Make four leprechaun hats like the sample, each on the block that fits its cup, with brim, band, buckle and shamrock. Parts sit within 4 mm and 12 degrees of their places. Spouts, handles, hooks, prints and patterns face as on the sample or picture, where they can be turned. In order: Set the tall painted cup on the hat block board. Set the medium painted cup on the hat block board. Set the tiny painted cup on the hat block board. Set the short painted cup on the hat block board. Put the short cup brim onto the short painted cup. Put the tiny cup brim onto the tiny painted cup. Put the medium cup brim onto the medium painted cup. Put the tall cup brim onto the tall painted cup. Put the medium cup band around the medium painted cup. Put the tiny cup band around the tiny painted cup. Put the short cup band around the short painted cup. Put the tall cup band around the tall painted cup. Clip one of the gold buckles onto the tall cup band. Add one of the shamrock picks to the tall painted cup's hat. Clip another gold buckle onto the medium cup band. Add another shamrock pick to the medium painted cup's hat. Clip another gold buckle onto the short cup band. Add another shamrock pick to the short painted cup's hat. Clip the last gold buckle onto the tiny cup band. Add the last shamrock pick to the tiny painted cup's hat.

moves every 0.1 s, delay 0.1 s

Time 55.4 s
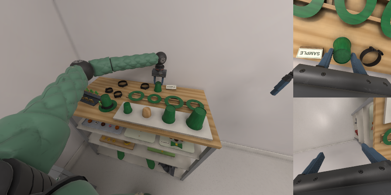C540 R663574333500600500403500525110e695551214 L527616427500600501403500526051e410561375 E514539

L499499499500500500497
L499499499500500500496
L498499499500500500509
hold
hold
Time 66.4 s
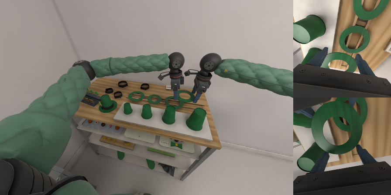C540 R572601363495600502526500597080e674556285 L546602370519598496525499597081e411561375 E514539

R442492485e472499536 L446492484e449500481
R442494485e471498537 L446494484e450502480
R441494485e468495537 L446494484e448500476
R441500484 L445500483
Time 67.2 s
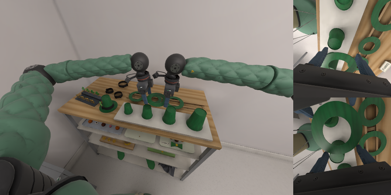C540 R527599352495600501526500597080e650553315 L501599359519598496525499597081e367561355 E514539

R473518492 L477518491
R487515496 L491515495
R496509498 L499509497
R498503499
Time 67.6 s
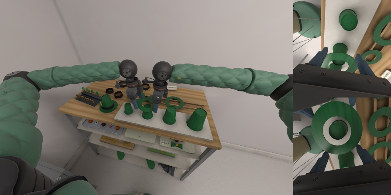C540 R516606349496600501526500597080e642557322 L490606356519598496525499597081e356564346 E514539

hold
hold
hold
hold
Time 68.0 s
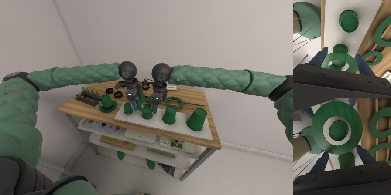C540 R516607349495600501526500597080e641557322 L489607356519598496525499597081e355564345 E514539

L503499498
R499501499 L503501497
R499507498e499505501 L503507497e501502501
R499516498e501510499 L503516497e501501501
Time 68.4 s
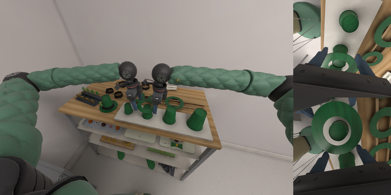C540 R516607349495600501526500597080e641558322 L490608356518598496525499597081e355565345 E514539

R500527499 L503527497e501513500
R499534499 L503533498
R499532499 L503532498
R499526499 L502526498
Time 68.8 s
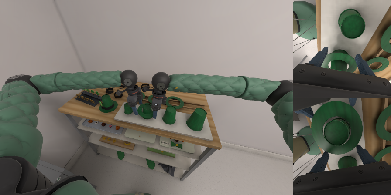C540 R516619349495600501526500597080e641563322 L490619355519598496525500597081e355568345 E514539

R499518499 L502518498
R499512499 L502512498
R499506499 L503507498
R499503499501500501503 L502504498500501500503
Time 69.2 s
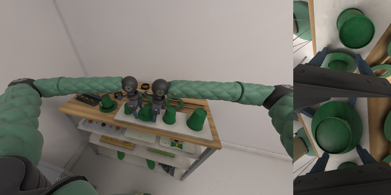C540 R516627349495600501526500597080e641568321 L490627355519598496525500597081e355572344 E514539

R500501499 L501501499
R502500499500500501509 L500500499500500499512
R503499499 L499499499
R503498498 L498499499500500500500
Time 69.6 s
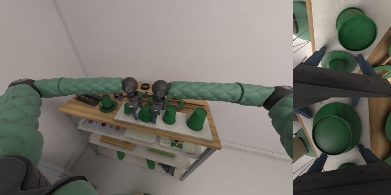C540 R516628349494600501526500597092e642569321 L490628355519598496525499597093e355573344 E514539

hold
hold
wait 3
R501499498 L502498499
R502499498
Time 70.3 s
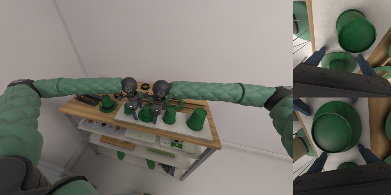C540 R517628348494600501526500597092e642569320 L489628355519598495525500597093e354573344 E514539

hold
hold
L501499498
hold
R500494499 L501494499
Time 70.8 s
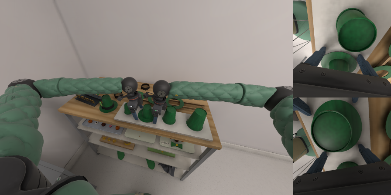C540 R517628348494600501526500597092e643569320 L490628355519598496525499597093e354573344 E514539

R500489499 L501488499
R501479500 L501479499
R501470500501500500487 L501470500500500500487
R502461504 L503461504e505484506
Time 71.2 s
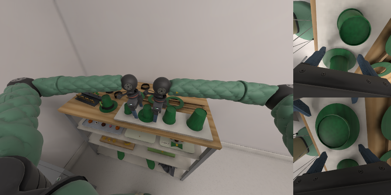C540 R517622348494600501526500597092e643567320 L490622355519598496526499597093e354571344 E514539

R504457508e500476501 L504457508e505483507
R507460515 L507460516500500499500e510485509
R509468522 L509468522
R511484529 L511483529499500499500
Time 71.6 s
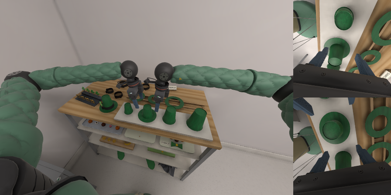C540 R519605354494600502526499597079e643557320 L492606361520598495526499597080e356564347 E514539

R513495535500500501500 L514495535499500498500
R514508539 L516509539
R515517542 L516518541500500498500e521512514
R515524541501500501500 L516524541500500498500e519512513
